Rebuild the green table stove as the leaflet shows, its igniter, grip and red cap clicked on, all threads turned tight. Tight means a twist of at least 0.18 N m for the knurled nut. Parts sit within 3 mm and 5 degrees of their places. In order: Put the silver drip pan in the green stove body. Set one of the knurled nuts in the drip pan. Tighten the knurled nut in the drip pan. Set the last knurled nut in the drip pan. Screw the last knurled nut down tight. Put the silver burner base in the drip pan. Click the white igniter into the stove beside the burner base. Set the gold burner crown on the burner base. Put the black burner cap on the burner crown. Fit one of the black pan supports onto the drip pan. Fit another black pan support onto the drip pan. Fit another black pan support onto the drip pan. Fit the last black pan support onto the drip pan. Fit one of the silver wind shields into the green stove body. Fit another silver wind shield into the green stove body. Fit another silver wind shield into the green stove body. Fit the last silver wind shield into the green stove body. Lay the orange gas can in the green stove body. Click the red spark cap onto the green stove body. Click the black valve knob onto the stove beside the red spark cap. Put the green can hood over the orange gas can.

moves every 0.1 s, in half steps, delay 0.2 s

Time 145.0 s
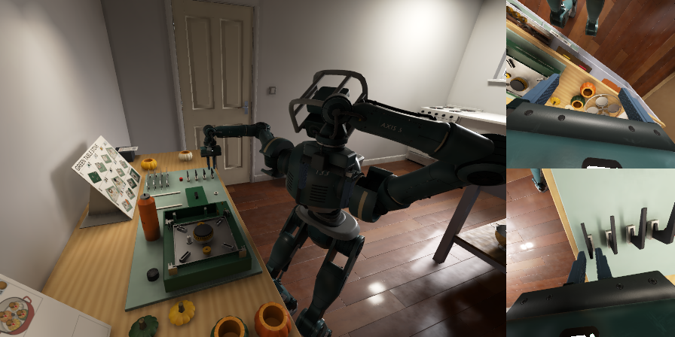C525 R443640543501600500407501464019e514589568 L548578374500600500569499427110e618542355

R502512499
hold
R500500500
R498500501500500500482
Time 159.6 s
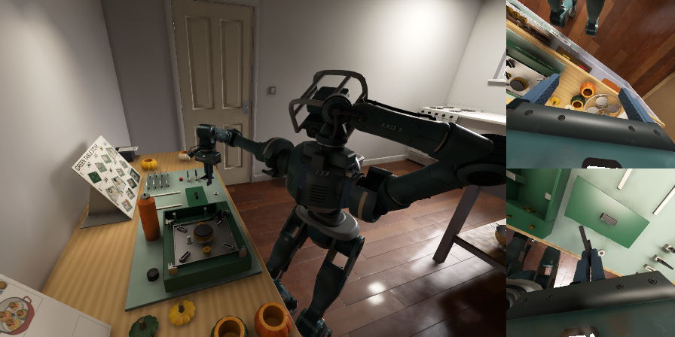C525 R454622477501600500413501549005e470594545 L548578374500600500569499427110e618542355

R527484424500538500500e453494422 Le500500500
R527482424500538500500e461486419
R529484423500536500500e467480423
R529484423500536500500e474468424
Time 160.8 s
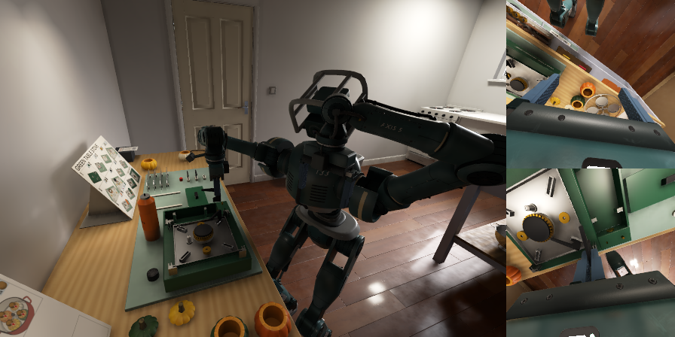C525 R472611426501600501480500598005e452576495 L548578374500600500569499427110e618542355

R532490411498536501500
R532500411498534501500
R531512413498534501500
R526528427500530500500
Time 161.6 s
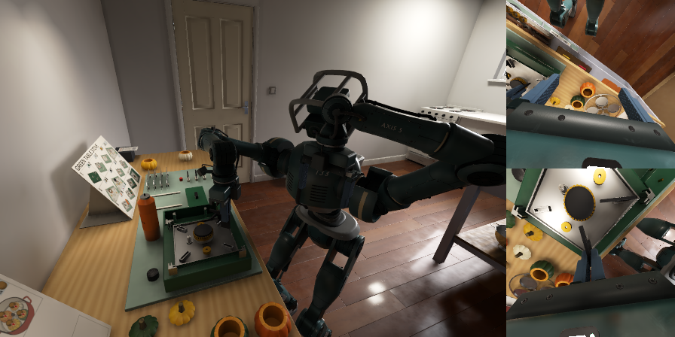C525 R485613390501600501531499595005e460570460 L548578374500600500569499427110e618542355

R501532497500508500500
R500518500
hold
R500502500
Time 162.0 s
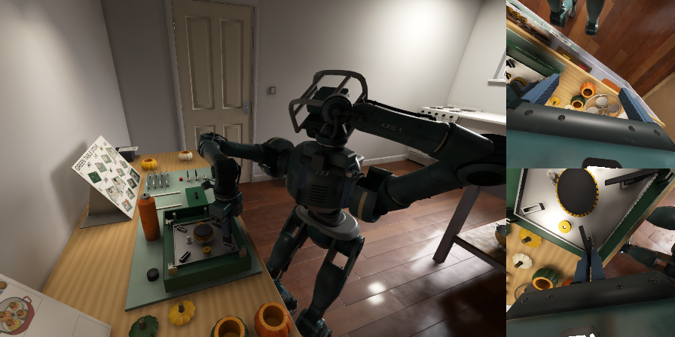C525 R486623387501600500541499591005e460574458 L548578374500600500569499427110e618542355

hold
hold
hold
hold
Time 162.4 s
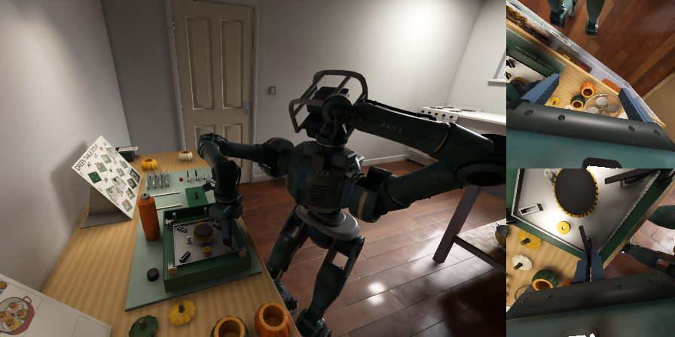C525 R486624387501600500541499591005e460575458 L548578374500600500569499427110e618542355

R499502503
R499506503
R501508502503500501500
R500506500
R500506500
R500506500
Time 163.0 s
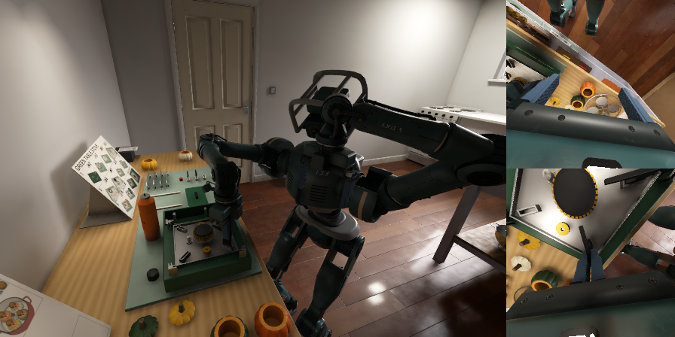C525 R486625388501600501541499591005e460575458 L548578375500600500569499427110e618542355

hold
hold
R499502498
R498502496
hold
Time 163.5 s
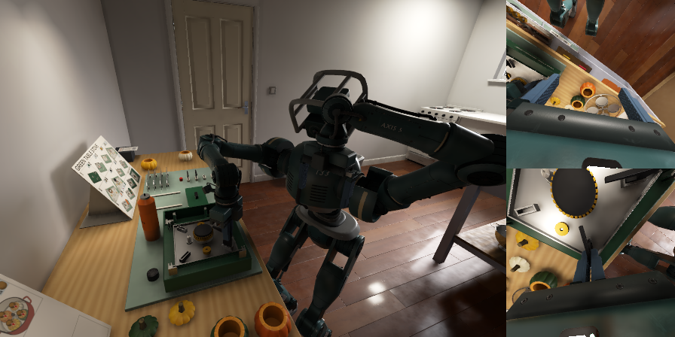C525 R486626388501600501541499591005e460576457 L548578374500600500569499427110e618542355

R499500498498500501500
hold
hold
R499504498
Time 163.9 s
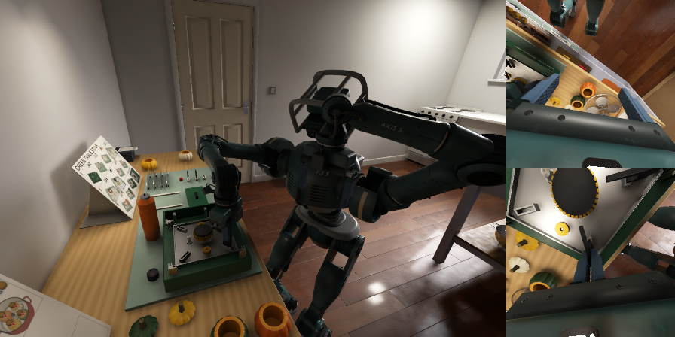C525 R486626387501600502541498591005e460576457 L548578375500600500569499427110e618542355

R499512498
R499514498
R499512498
hold
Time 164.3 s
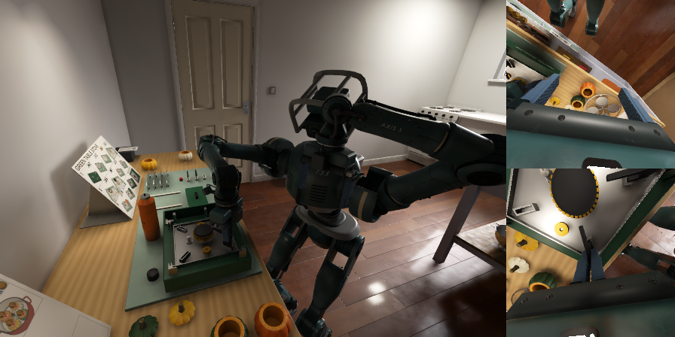C525 R486628387501600501541499591005e460576457 L548578375500600500569499427110e618542355

hold
R499500498
hold
R499500498500500500510
hold
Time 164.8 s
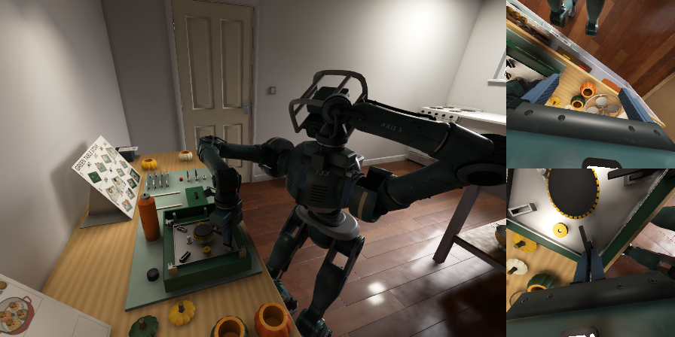C525 R486629387501600501541499591005e460577457 L548578375500600500569499427110e618542355

hold
hold
hold
hold
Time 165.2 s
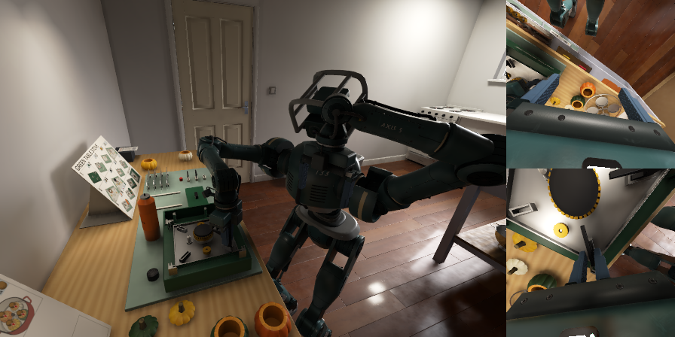C525 R486629387501600501541498591015e460577457 L548578374500600500569499427110e618542355

R500488500
R500476500
R501462502
R498456505
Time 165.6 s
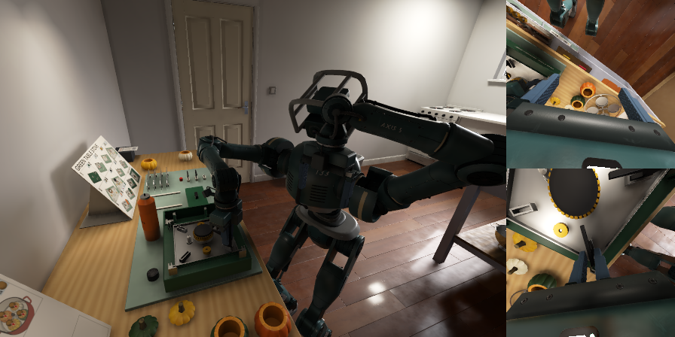C525 R486628387501600501541499591015e460577457 L548578374500600500569499427110e618542355

R493462519500502500500
R484472536500506500504
R476480557500508500500
R468488574500508500500
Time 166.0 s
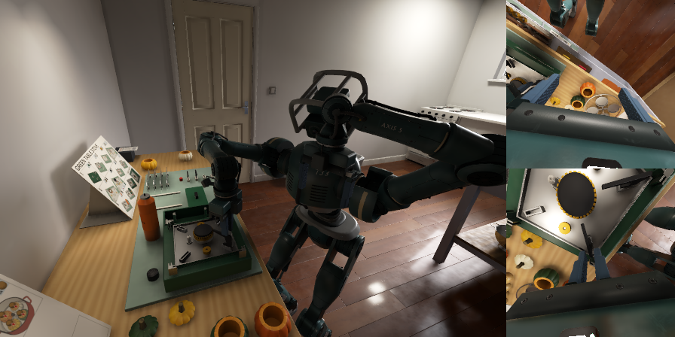C525 R486620389500600501541499591015e460573459 L548578374500600500569500427110e618542355

R462496586500510500500
R459502593500514500500
R458506596500514500500
R456508597502514499500e488512604
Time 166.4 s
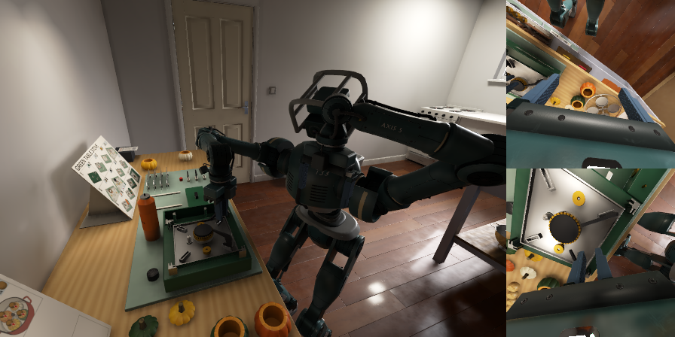C525 R479617404500600501548499588019e454573475 L548578374500600500569500427110e618542355

R456510597502514499500
R458510596502514499500
R456510597502516499500
R456510597500516500500
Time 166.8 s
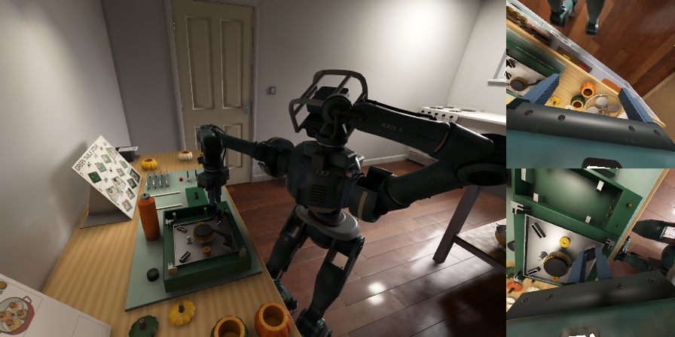C525 R469619426500600500557500582019e452576498 L548578374500600500569500427110e618542355

R459510598500516500500
R458508596502516499500
R456508597503516501500
R458510596503516501500
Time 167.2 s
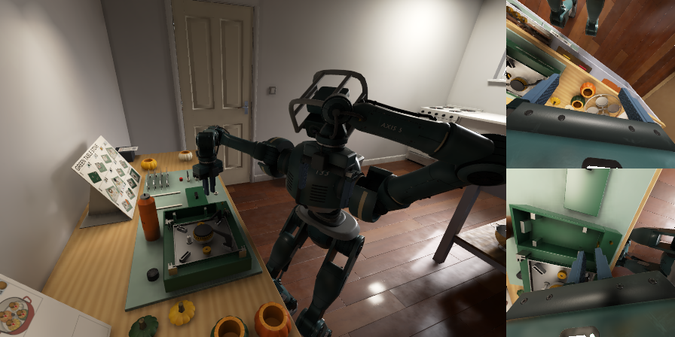C525 R460621447501600500567500575019e456583521 L548578374500600500569500427110e618542355

R458512596500516500500
R456510597500516500500
R457510599502516499500
R458510596502516499500
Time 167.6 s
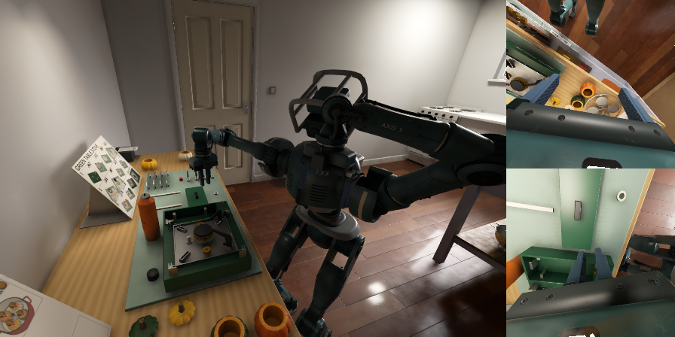C525 R451623469501600500575500566019e465591539 L548578374500600500569500427110e618542355

R458510596501516502500
R456510597501516502500e543530535
R456510597502516499500e537528527
R458510596500514500500e536514525
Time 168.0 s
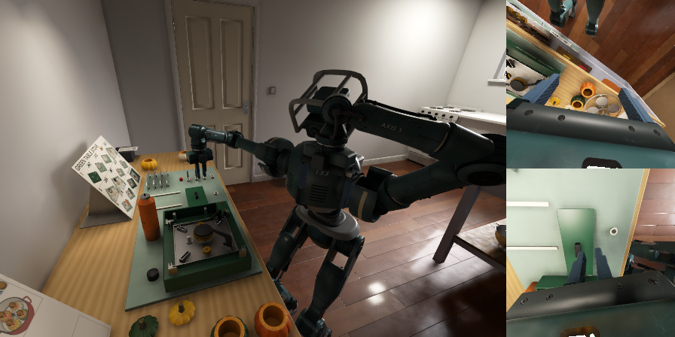C525 R441625490501600500583499556019e476598551 L548578374500600500569500427110e618542355

R458512596501514502500e539494528
R458514596503514501500e532484523
R458514590503512501500e526478519
R461518584501510502500e522474514
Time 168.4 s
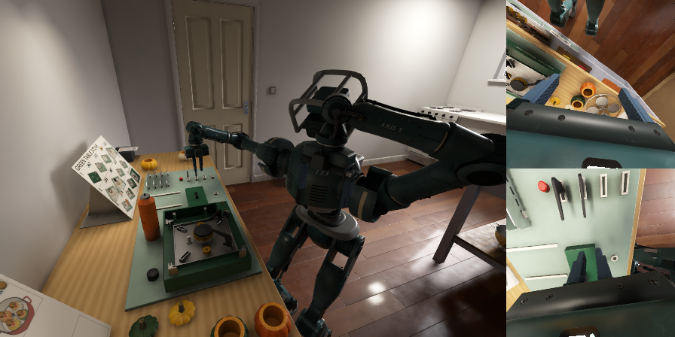C525 R432627512501600500589499546019e485601557 L548578375500600500569500427110e618542355

R468520570501508502500e515482509 Le501498497
R475522551501508502500
R485524529
R493524514500502500500
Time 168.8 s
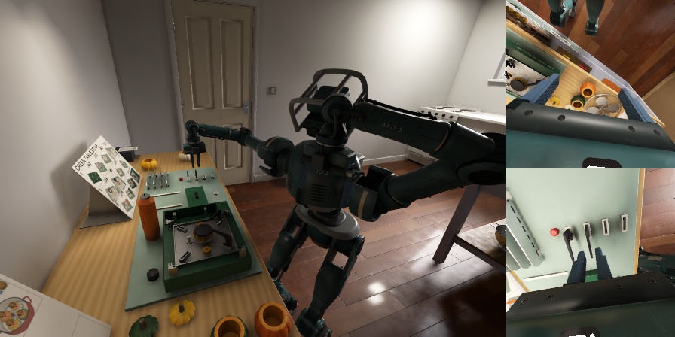C525 R425631529501600500592499539019e490596560 L548577374500600500569499427110e618541354

R498516505
R498508501
R499502498
hold
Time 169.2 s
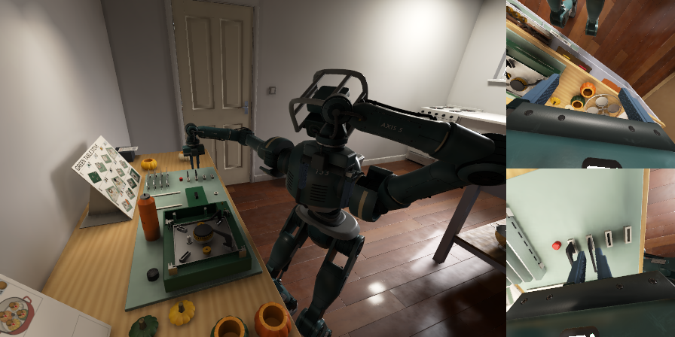C525 R422636535501600500593499536019e490596561 L548578374500600500569499427110e618541354

hold
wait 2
R500510500
R500520500
R500530500501500502500
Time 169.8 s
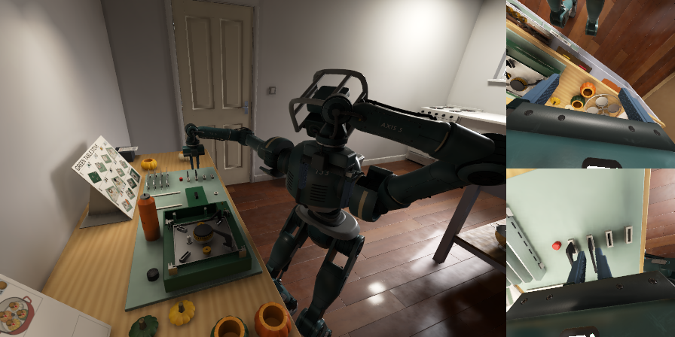C525 R422636535501600501593499536019e490596560 L548578374500600500569499427110e618541354

R502536499
R502530499
R500522500
R500512500
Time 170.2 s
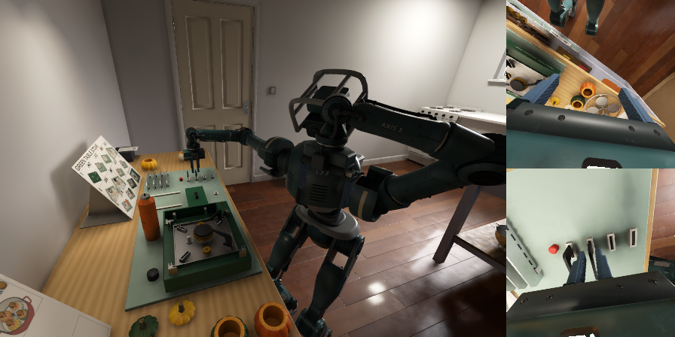C525 R422642535500600501593499536019e492596561 L548578374500600500569499427110e618541354

hold
hold
R500500500498500501482
hold
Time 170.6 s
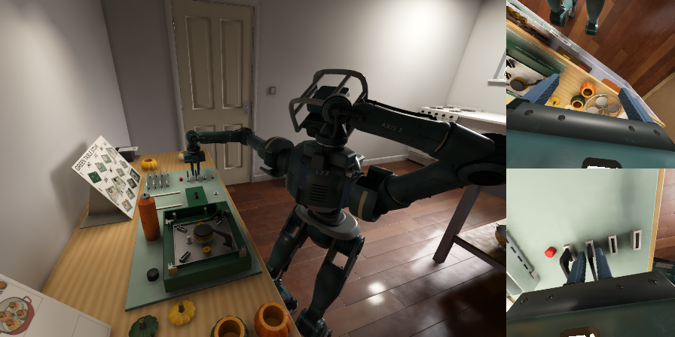C525 R422645535500600501593500536019e492596561 L548578374500600500569499427110e618541354

hold
hold
hold
hold
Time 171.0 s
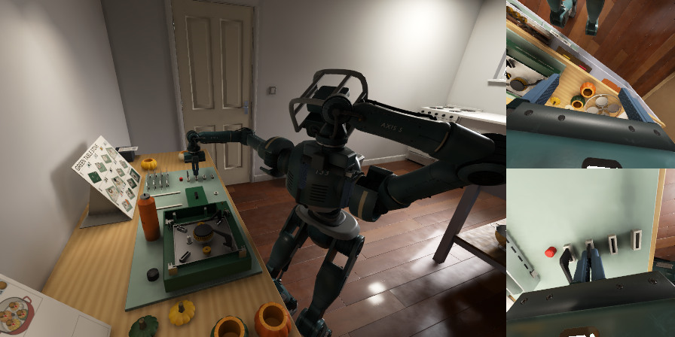C525 R422645535500600500593500536005e492596561 L548578374500600500569499427110e618541354

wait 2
R500488500
R500476500
R500466496
R501462488
R505466472502496499500e486506493
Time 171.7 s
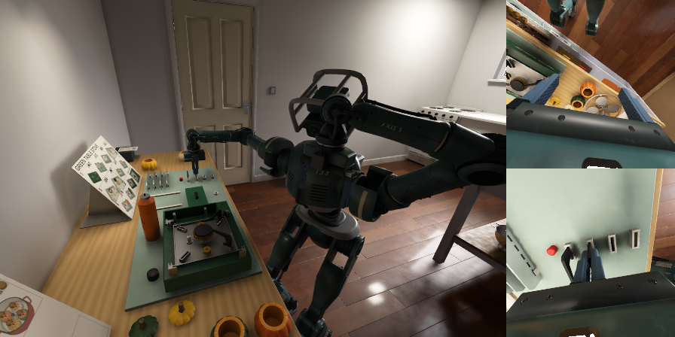C525 R422644535500600500593500536005e492595561 L548578374500600500569499427110e618541354

R509474452502492499500
R511476429500488500500
R515478412499486498500
R515480403499484498500
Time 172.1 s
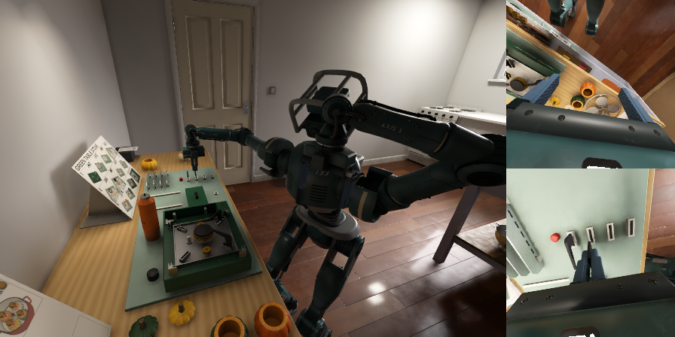C525 R423636529500600501592500539005e489596560 L548578374500600500569499427110e618542355

R517482398498484501500
R518484395498482501500
R518484395500480500500
R517484393499480498500
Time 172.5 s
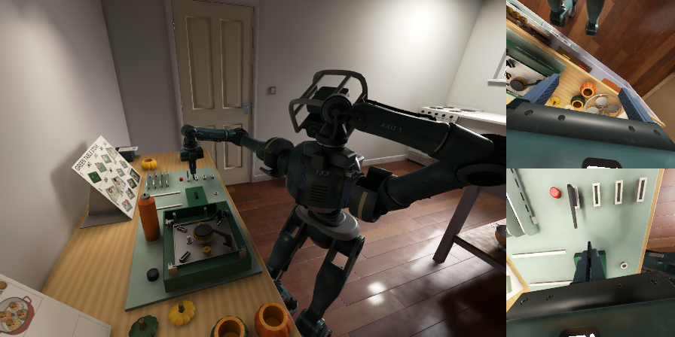C525 R426631508500600500587500549005e482595555 L548578374500600500569499427110e618542355

R517486393499480498500
R516486396500480500500
R516486396500480500500
R518484395500480500500e451492426
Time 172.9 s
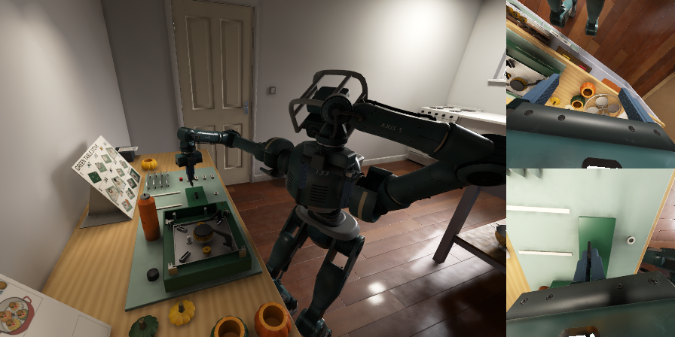C525 R430628487500600500579500561005e469595544 L548578374500600500569499427110e618542355

R518484395498480501500e453490422
R518484395497478499500e460486417
R518486395499480498500
R515484394500480500500
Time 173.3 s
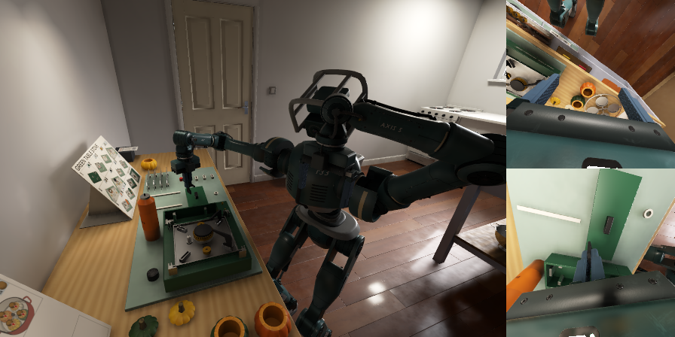C525 R434624461500600501568500574005e458594528 L548578374500600500569499427110e618541355

R517484393498480501500e477478412
R518486395498482501500e486462412
R517488398498484501500e493462413
R516492400498484501500e498474409
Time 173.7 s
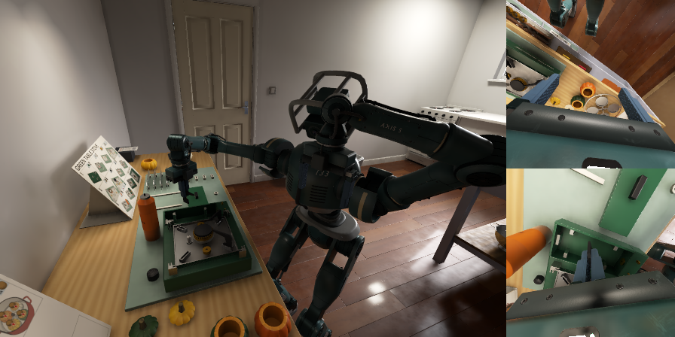C525 R438621437501600501555499583005e451590507 L548578374500600500569499427110e618542355

R516498409500486500500
R512504426500490500500
R509510443498492501500
R506516464498494501500
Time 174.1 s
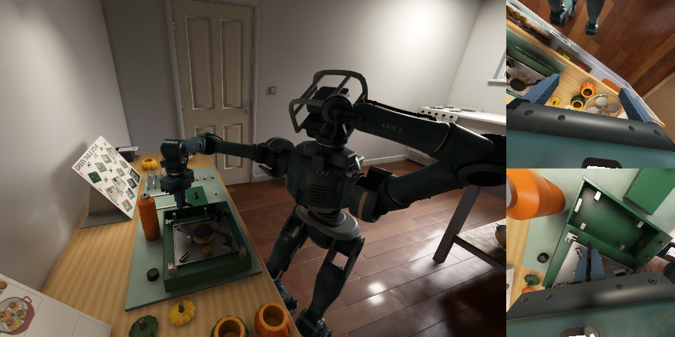C525 R442620415501600501545499589005e450584487 L548578374500600500569499427110e618542355

R501520484
R500516496
hold
hold
